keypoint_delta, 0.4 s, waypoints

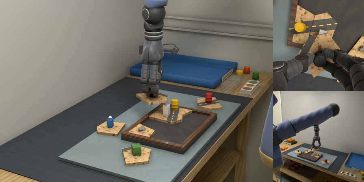R 54 532 1476, 0 100 1, -33 1 -94, 13, tips 0 -18 175, 15 17 177, -15 18 177. Camera 661, 0 34 94, 100 1 0

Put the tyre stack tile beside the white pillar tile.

R531499465482501484519500509t500521490i500484494m500483493
